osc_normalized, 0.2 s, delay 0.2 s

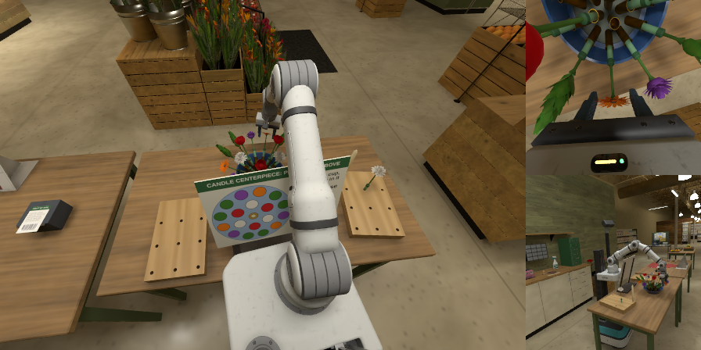R 723 -63 136, 9 6 -99, 36 93 9, 58. Base. Head -14 54. Camera -5 132 830, 57 -14 -81, -24 -97 0

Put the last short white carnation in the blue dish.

[-0.001, -0.002, 0.031, 0.000, 0.000, 0.000, -0.25, 0.000, 0.000, 0.000, 0.000, 0.000]
